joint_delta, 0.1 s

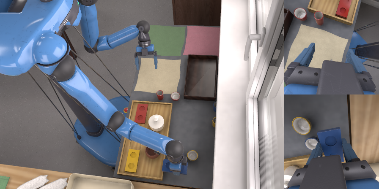R joints 23 24 80 0 -103 -21, 544 -413 78, 1 0 -100, -4 -100 0, 58. L joints 11 -19 131 38 -110 -80, 319 130 125, 7 -57 -82, -99 -12 0, 94. Torso joints 641. Base. Camera 649 -856 1479, -20 50 -84, 98 16 -14

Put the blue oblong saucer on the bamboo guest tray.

R504458585503467421495 L500499500500500500500 B500500500
